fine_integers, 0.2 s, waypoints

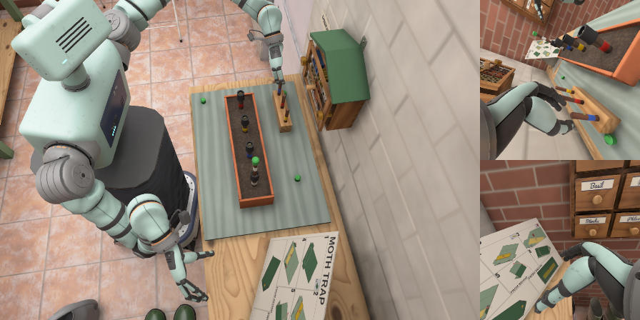R 430 -412 1044, 75 -2 -66, -4 -100 -2, 81, tips 13 -10 103, 18 89 104, 3 90 105. L 579 274 949, 33 -7 -94, -13 98 -12, 28, tips 13 -19 104, 20 -59 105, 5 -60 105. Base. Camera 531 -505 1857, -6 44 -90, 99 10 -2
42962,-41159,104440,-28612,711,-12879,8060,1260,-1035,10330,1784,8899,10428,338,8963,10528,57870,27357,94861,-2144,28009,-1353,2774,1283,-1912,10434,2034,-5936,10509,512,-5956,10544,0,0,0

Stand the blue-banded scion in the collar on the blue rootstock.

42924,-41203,104419,-28593,714,-12928,8060,1258,-1031,10331,1784,8896,10429,337,8961,10529,57872,27340,94622,-2138,28006,-1348,2712,1277,-2015,10435,2040,-6019,10490,509,-5936,10538,-8,-29,-5
